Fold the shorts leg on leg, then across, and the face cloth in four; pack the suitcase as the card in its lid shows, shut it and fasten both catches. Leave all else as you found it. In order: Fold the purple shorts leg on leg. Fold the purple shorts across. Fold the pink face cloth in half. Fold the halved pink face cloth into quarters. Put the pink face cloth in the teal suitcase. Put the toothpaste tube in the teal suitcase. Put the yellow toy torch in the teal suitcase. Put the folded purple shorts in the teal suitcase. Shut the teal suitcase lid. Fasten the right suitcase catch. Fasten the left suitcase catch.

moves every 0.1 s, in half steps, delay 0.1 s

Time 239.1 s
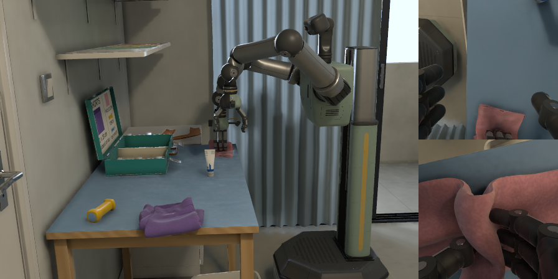C514 R513635759500600500488500401009t500488643i523510645m500515646r477511645e546539820 L522601704500600500400500500089t500554645i523447647m500448647r477447647e574513652

R504464503e508474497
R504462503e513462494
R502460500e513464492
R500460500e511474495
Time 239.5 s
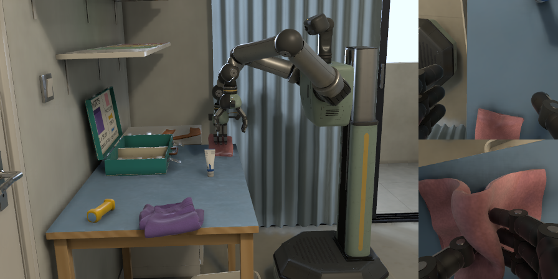C514 R513626758500600500488500401009t500488643i523510645m500515646r477511645e549531819 L523601704500600500400500500089t500554645i523447647m500448647r477447647e574513652

R502460502e508480497
R502460502500498498500e508480497
R500460502500496498500
R500460502500494500500
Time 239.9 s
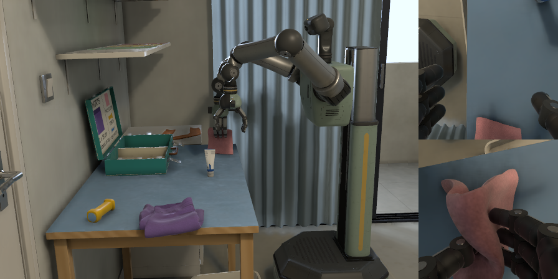C514 R513619759500600500489500401009t500488643i523510645m500515646r477511645e551527819 L522601704500600500400500500089t500554645i523447647m500448647r477447647e574513652

R500464502500492500500e515470492
R498464502500492500500e520464489
R498468502500492500500e515472490
R500470502500492500500t500510496
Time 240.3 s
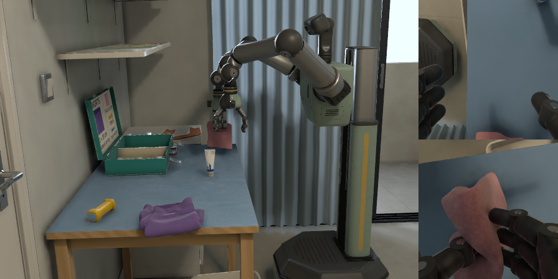C514 R512611758500600500495500400009t500488643i523510645m500515646r477511645e554521818 L523601704500600500400500500089t500554645i523447647m500448647r477447647e574513652

R500476502500492500500
R500482502500494500500r500495499
hold
R502496500m500490497
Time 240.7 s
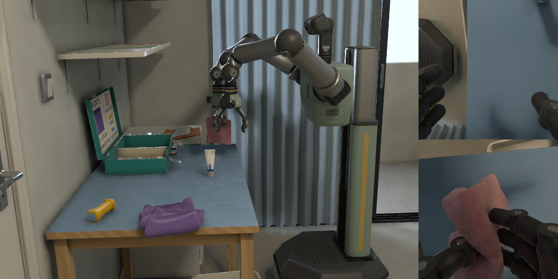C514 R511607759500600500500500400008t500489643i523510645m500515646r477510645e556517817 L522601704500600500400500500089t500554645i523447647m500448647r477447647e574513652

Ri500496498
Rr500495498
Rt500511496
R504498503
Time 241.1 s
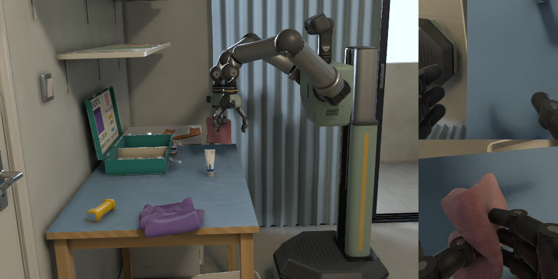C514 R511607758500600500500500400008t500488643i523509645m500515647r477510646e556517817 L523601704500600500400500500089t500554645i523447647m500448647r477447647e574513652

hold
Rt500511495i500496499 B500499504
Rm500489497 B501497513
B503494526
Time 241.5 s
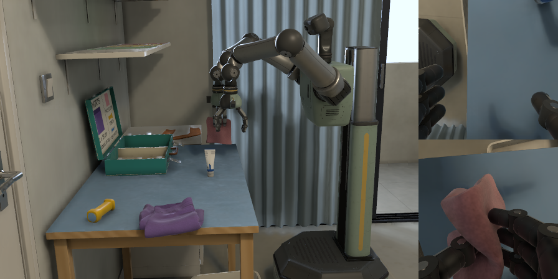C514 R511607758500600500500500400008t500489644i523509645m500515647r477510646e556517817 L523601703500600500400500499089t500554645i523447647m500448647r477447647e575513652

Rr500494498 B504491539
B505488549
Ri500496499m500489496 B507486559
Rt500512495 B508485566
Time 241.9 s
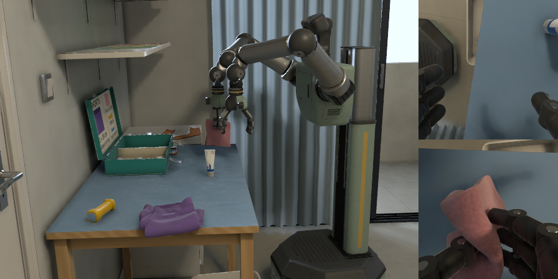C514 R510607745500600500513500401008t500489644i523509645m500514647r477509645e548517810 L529601692500600500401500487089t500554645i523447647m500448647r477447647e585513648

B508484572
B508483576
Ri500496498 B508483575
B508483572
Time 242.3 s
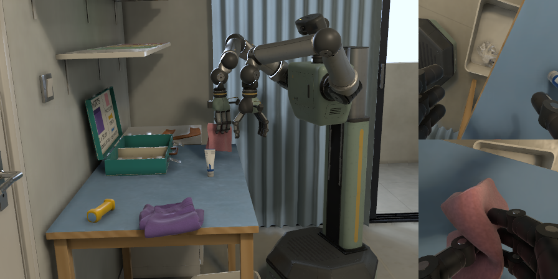C514 R513607719500600500537500407007t500489644i523508645m500515647r477508645e532517790 L544601672499600500407500463089t500554645i523447647m500448647r477447647e612513644

B507484568
B507486562
B506488554
B504490542
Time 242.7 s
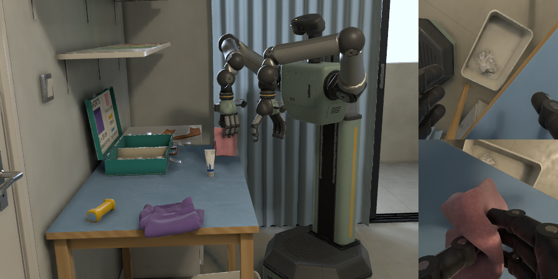C514 R520607701500600501554500416007t500489644i523508645m500515647r477508645e525517774 L558601661499600500416500446089t500554645i523447647m500448647r477447647e630513645

B503493531
B502496518
hold
hold
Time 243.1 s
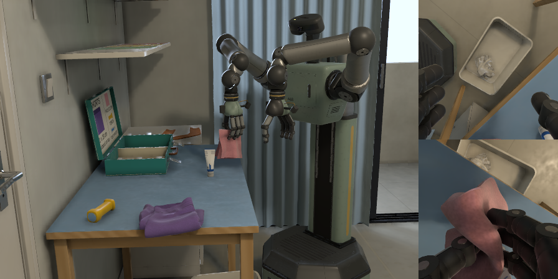C514 R523607695500600501559500419007t500489644i523508645m500515647r477508645e523517768 L564601658499600500419499441089t500554645i523447647m500448647r477447647e636513647

hold
hold
hold
hold
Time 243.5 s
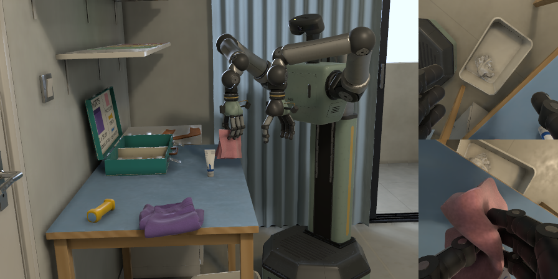C514 R522607695500600500559500419007t500489644i523508645m500515647r477508645e523517768 L564601658499600500419500441089t500554645i523447647m500448647r477447647e637513647

hold
hold
hold
hold
R488494517499496504500
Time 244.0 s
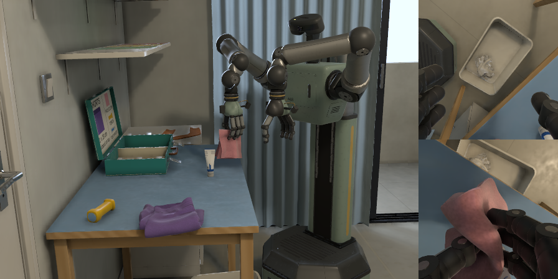C514 R522607695500600500559500419007t500489644i523508645m500515647r477508645e523517768 L564601658500600500419500441089t500554645i523447647m500448647r477447647e636513647

R472490529499490508500
R463486537499488508500
R462486541501488510500
R458484545500486512500
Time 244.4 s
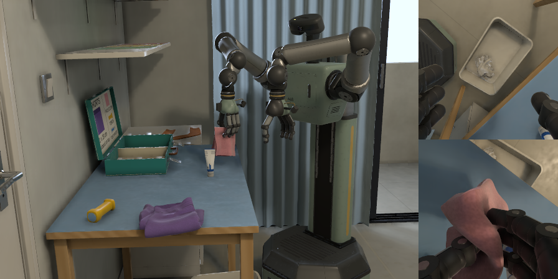C514 R516605701495600500564503423007t500489644i523508645m500514647r477508645e522515773 L564601658500600500419500441089t500554645i523447647m500448647r477447647e636513647

R455484546502484512500
R453484548502484512500e497480536
R451486550502482512500e497480540
R450486554502482514500e496482544
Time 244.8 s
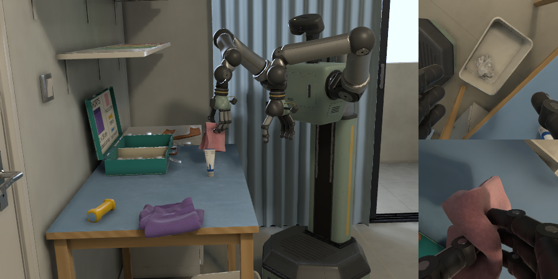C514 R506602710486599500572510431007t500489644i523508645m500514647r477508645e520511781 L564601658500600500419500441089t500554645i523447647m500448647r477447647e636513647

R448486556504482515500e496486544
R446486557504480515500e496488544
R444486557504480515500e496488546
R441488561506478517500e496490546
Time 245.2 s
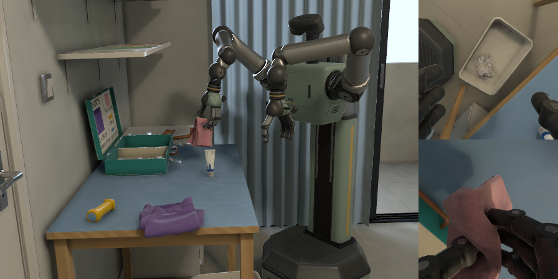C514 R495599722475597500579520443007t500489644i523507645m500514647r477508645e520507792 L564601658500600500419500441089t500554645i523447647m500448647r477447647e636514647

R443490563508478517500e496492546
R445490567508478519500e497492550
R446490569510476519500e499494552
R446492573511474520500e499496554
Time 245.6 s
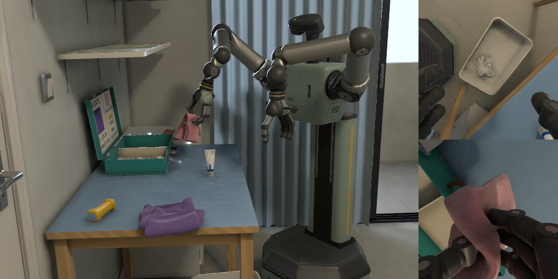C514 R480597738462592500585535460007t500489644i523507645m500514647r477508645e519505807 L564601658500600500419500441089t500554645i523447647m500448647r477447647e636513647

R446492573511474520500m500489496e490508559
R444492571513476520500e482522562
R443494567513478520500e486522557
R442496559512480518500e489520551
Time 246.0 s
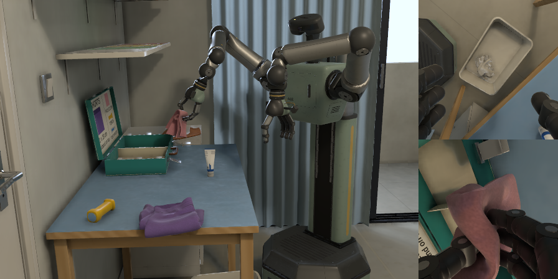C514 R469596752450587500585548477007t500489644i523507645m500514647r477507645e517507818 L564601658500600500419500441089t500554645i523447647m500448647r477447647e636513647

R439496552512482514500e483530548
R434498544511486510500e477540539
R426502537507490507500e473548533
R420508528505490507500e472552525
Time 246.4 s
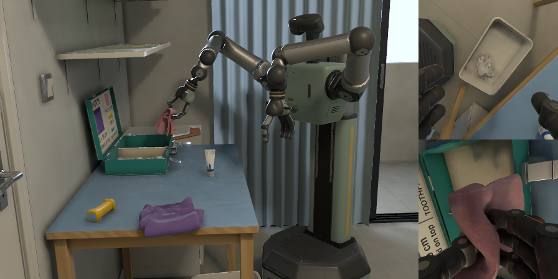C514 R453596763443582500582557493007t500490644i523507645m500514647r477507645e513516830 L564601658499600500419499441089t500554645i523447647m500448647r477447647e636513647

R416514527505492507500e472556516
R414518521505494505500e471556506
R419520515503494504500e474546495
R422522508e478542487
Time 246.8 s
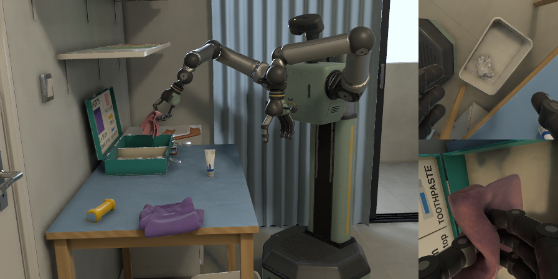C514 R436599768441581500581559499006t500490644i523507645m500514647r477507645e508524833 L563601658500600500419499441089t500554645i523447647m500448647r477447647e636513647

R429522503e479538479
R436522499500500498500e478540471
R438524498501500496500e479536463
R444526499501498494500e483530461
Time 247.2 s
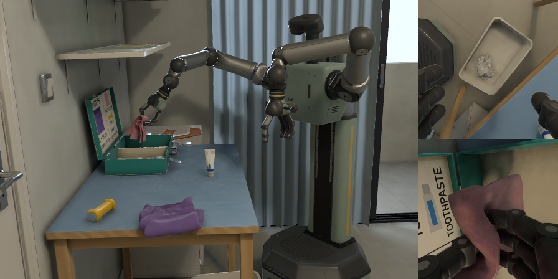C514 R420605769442581501581558500006t500490644i523507645m500514647r477507645e504533829 L563601658500600500419499441089t500554645i523447647m500448647r477447647e636513647

R448524499499498494500e483532459
R452524500499500494500e486532456
R460522499501500494500
R478510499
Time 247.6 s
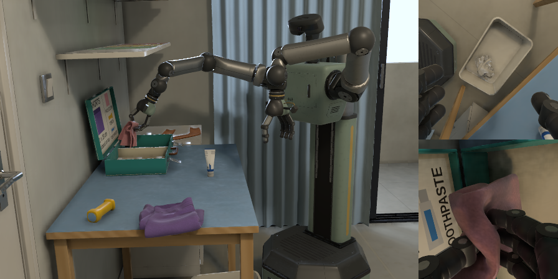C514 R409611769447585500585553500006t500490644i523507645m500514647r477507645e500540821 L563601658500600500419499441089t500554645i523447647m500448647r477447647e636513647

R496500499
hold
hold
hold
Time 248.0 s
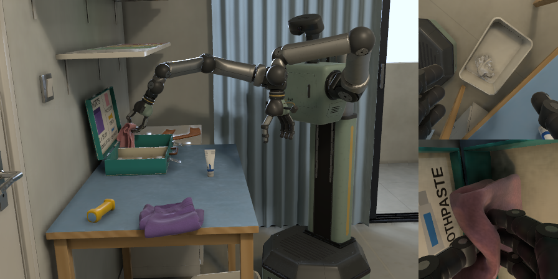C514 R407612769447585500585553500006t500490644i523507645m500514647r477507645e499541818 L564601658500600500419500441089t500554645i523447647m500448647r477447647e637513647

hold
R502498498
R504498497
hold
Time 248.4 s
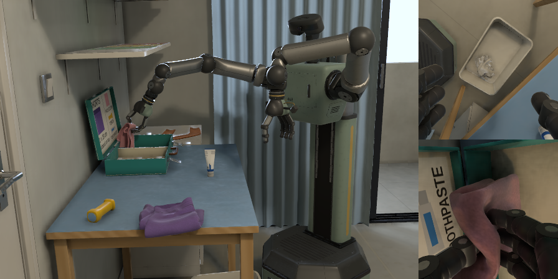C514 R407612769447585501585553500006t500490644i523507645m500514647r477507645e499541818 L563601658500600500419500441089t500554645i523447647m500448647r477447647e636513647

hold
R502496500
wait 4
R496498499500500502500
R490500501499500506500
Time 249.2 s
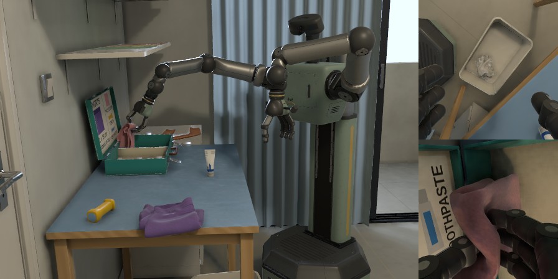C514 R407612768447585500585553500006t500490644i523507645m500514647r477507645e499541817 L563601658500600500419500441089t500554645i523447647m500448647r477447647e636513647

R488502500499500508500
R488504500499500508500
R488504500501500508500
R492506501501500508500
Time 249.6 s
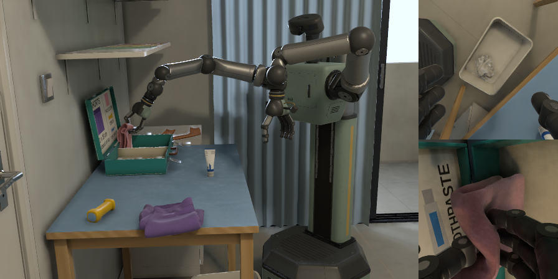C514 R403613769442582500582558499006t500490644i523507645m500514647r477507645e499542817 L563601658500600500419500441089t500554645i523447647m500448647r477447647e636513647

R496506499499498508500
R500508502499498508500
R506512503501500508500
R512516502
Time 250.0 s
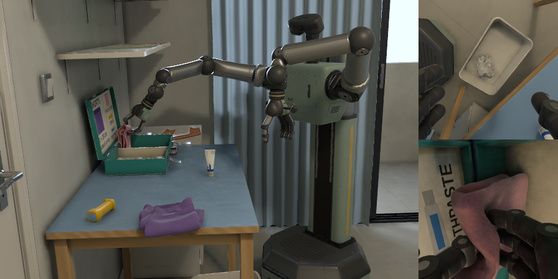C514 R402616769438578500578562500006t500490644i523507644m500514647r477507645e499544820 L563601658500600500419500441089t500554645i523447647m500448647r477447647e636513647

R516518498499500504500
R518520500499500504500
R518520502
R518518500
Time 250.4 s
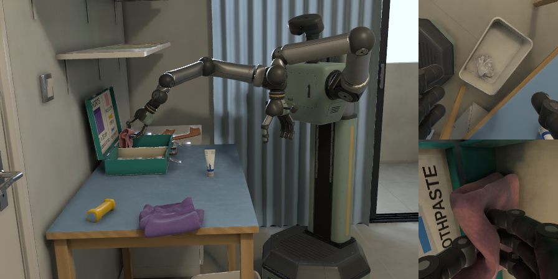C514 R405620768436577500577564500006t500490644i523507644m500514647r477507645e499545822 L563601658500600500419500441089t500554645i523447647m500448647r477447647e636513647

R520518501
R520518501
R520516501
R520516501
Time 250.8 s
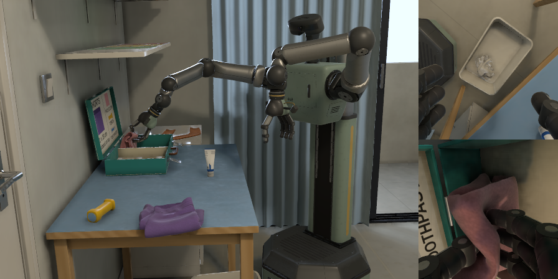C514 R408624768436577500577564500006t500490644i523507644m500514647r477507645e499547824 L563601658500600500419500441089t500554645i523447647m500448647r477447647e636513647

R520516501
R520516501
R518514500
R518514500
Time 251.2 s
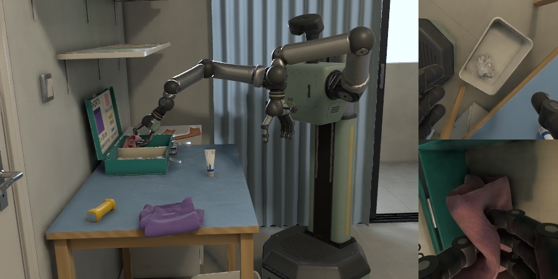C514 R412628768436577500577564500006t500490644i523507644m500514647r477507645e499548826 L563601658500600500419500441089t500554645i523447647m500448647r477447647e636513647

R516512500
R516512500
R514512500
R514510500
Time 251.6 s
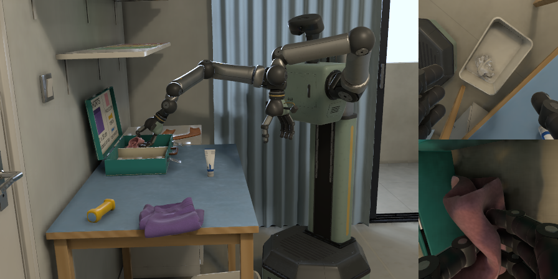C514 R415632768436577500577564500006t500490644i523507644m500514647r477507645e499549827 L563601658500600500419500441089t500554645i523447647m500448647r477447647e636513647

R514510500
R512508502
hold
R504500501
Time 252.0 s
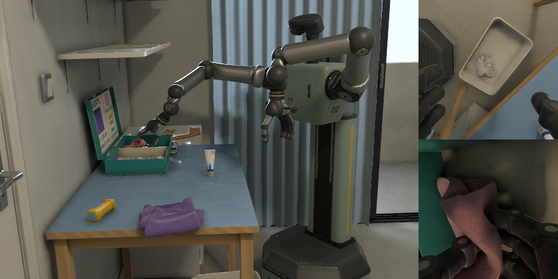C514 R418634768436577500577564500006t500490644i523507644m500514647r477507645e499550828 L564601658500600500419500441089t500554645i523447647m500448647r477447647e636513647

hold
hold
R504498501501500496500
R508498499499500492500
R510498499499500490500t500508496i500499500m500491497r500498499
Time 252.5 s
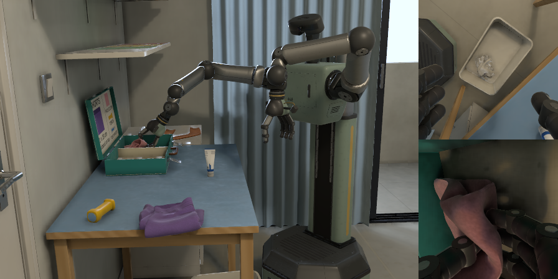C514 R418634768438579500579562499006t500490644i523507644m500514647r477507645e499550828 L563601658500600500419500441089t500554645i523447647m500448647r477447647e636513647

R508498501501500490500t500501500i500503502m500496499r500503501e498492484
R508498501501500490500t500494501i500507502m500501499r500507501
R510498499499500490500t500496501m500499499r500506501
R510498499499500490500t500493501i500509501m500502499r500508501
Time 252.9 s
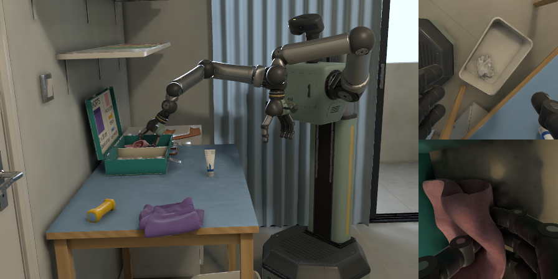C514 R420634768445583500583555499012t500485645i523513646m500515647r477513646e499549826 L563601658500600500419500441089t500554645i523447647m500448647r477447647e636513647

R510498501501500490500t500496500i500503500m500500499r500503500
R510496501501500490500t500493500i500504500m500504500r500504500
R510496499499500492500t500497500i500501500m500501500r500501500
R510496499499500492500t500496500i500504500m500504500r500504500
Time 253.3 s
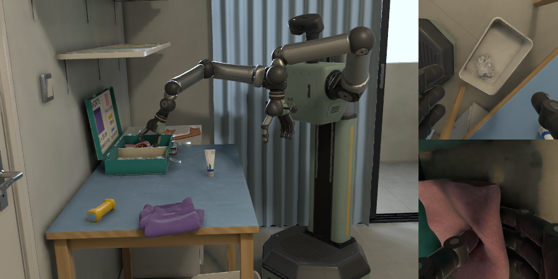C514 R422634768451587500587549499020t500479645i523517647m500517646r477517646e499548825 L563601658500600500419500441089t500554645i523447647m500448647r477447647e636513647

R510498501499500490500t500499500i500502500m500502500r500502500
R510496499499500490500t500496500i500505500m500505500r500505500
R508496501501500490500t500496500i500505500m500506500r500505500
R506496501
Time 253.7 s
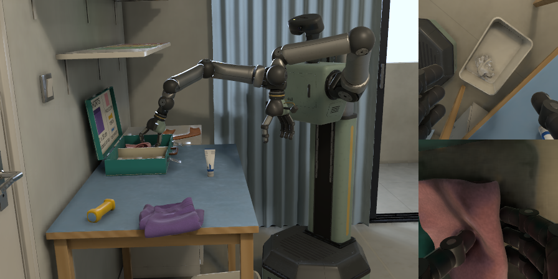C514 R423634768456590500590544499026t500477645i523521647m500521646r477521647e499548824 L563601658500600500419500441089t500554645i523447647m500448647r477447647e636513647

hold
Rm500501500
R502498500
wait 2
R510492501t500498500i500502500m500502500r500502500
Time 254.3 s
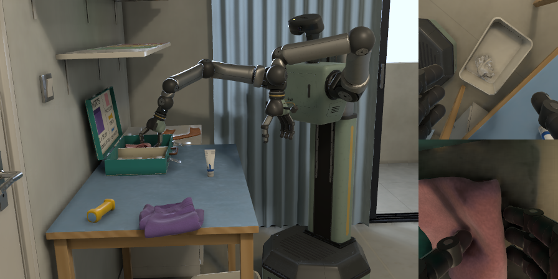C514 R424634768458591500591542499033t500474645i523524647m500525646r477524647e498548823 L563601658500600500419500441089t500554645i523447647m500448647r477447647e636513647

R516486502t500499500m500501500
R518480500t500496500i500504500m500503500r500504500
R518478500t500499500i500501500m500501500r500501500
R514476500t500496500i500504500m500504500r500504500
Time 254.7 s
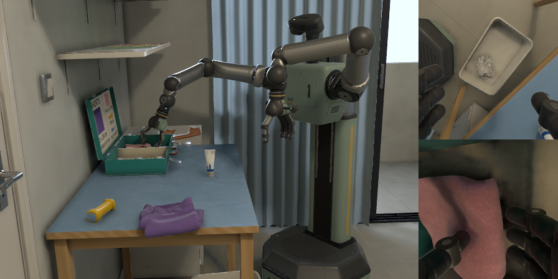C514 R426632768458591500591542499037t500472645i523527647m500527646r477527647e499547825 L564601658500600500419500441089t500554645i523447647m500448647r477447647e636513647

R512470498t500499500i500501500m500501500r500501500
R512468498t500496500i500504500m500504500r500504500
R512468498t500499500i500501500m500501500r500501500
R508466497t500496500i500504500m500504500r500504500
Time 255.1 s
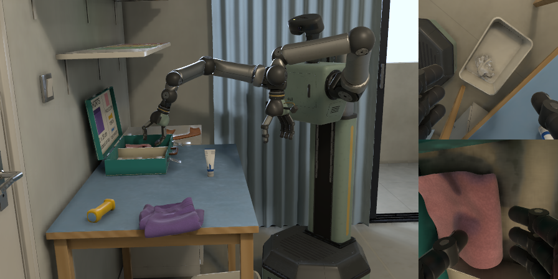C514 R429626768458591500591542500042t500469645i523530647m500529647r477530647e500544827 L563601658500600500419500441089t500554645i523447647m500448647r477447647e636513647

R506464497t500499500i500501500m500501500r500501500
R506466497t500496500i500504500m500504500r500504500
R506466497t500499500i500501500m500501500r500501500
R504468497t500495500i500504500m500504500r500504500
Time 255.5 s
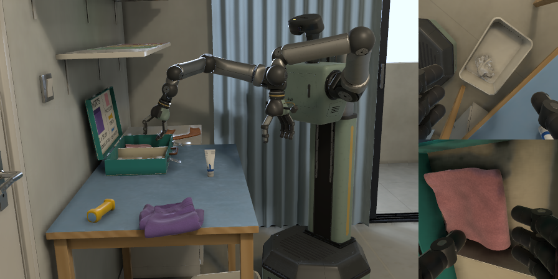C514 R430619767458591500591542499047t500467645i523532647m500532647r477532647e500542827 L563601658500600500419500441089t500554645i523447647m500448647r477447647e636513647

R503474496t500494500i500505500m500505500r500505500
R502484498
hold
hold
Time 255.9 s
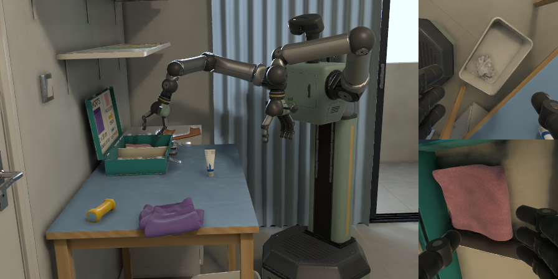C514 R430614767458591500591542499057t500462645i523537647m500537646r477537647e501540826 L563601658500600500419500441089t500554645i523447647m500448647r477447647e636513647

hold
R508494497496506499500
R515488494492512499500i500501500m500501500r500501500e502492498
R517484490490514499500
R517484490490514499500
